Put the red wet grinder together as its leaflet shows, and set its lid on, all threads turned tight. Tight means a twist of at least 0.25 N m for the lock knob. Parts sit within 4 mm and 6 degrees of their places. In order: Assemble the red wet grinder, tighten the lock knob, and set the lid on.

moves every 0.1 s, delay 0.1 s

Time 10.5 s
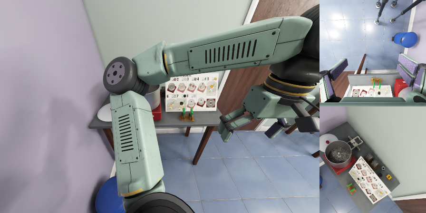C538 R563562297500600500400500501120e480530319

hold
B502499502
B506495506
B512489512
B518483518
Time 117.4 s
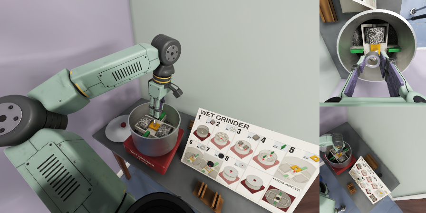C538 R498577340489599507446500416036e431541288

R496511499500498500500
R500505500
R500502500
hold
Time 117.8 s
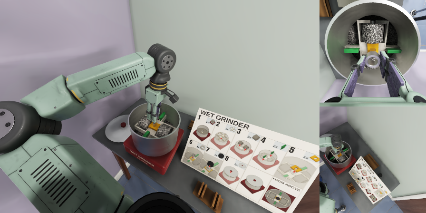C538 R496581340489599506449500414036e430542287

R500500500
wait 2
R500501500
R500503499500500501500
R499504499
R500505500
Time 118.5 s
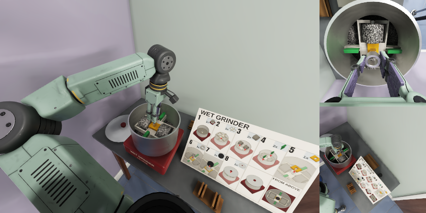C538 R496582340488599506449499414036e430542287

R500506500
R500506500
R500505500
R500505500
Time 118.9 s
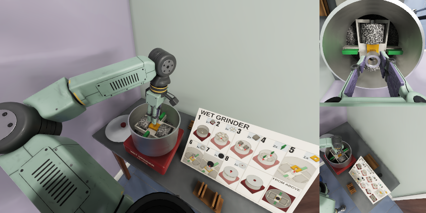C538 R496584340488599506449499414036e430543287

R500505500
R500506500
R500506500
R500506500
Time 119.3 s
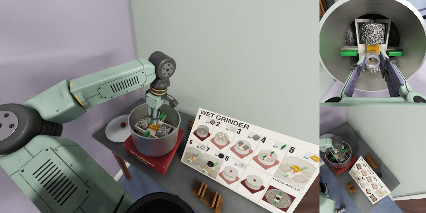C538 R496587340488599506449499414036e429544287

R500505500
R500505500
R499505500
R499506500
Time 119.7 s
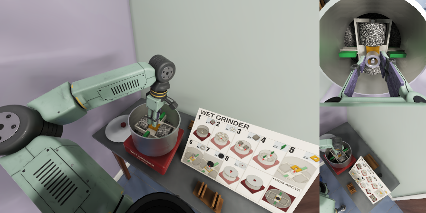C538 R496589340488599506449499414036e429545288

R500505499
R500505499
R500506500
R500506500
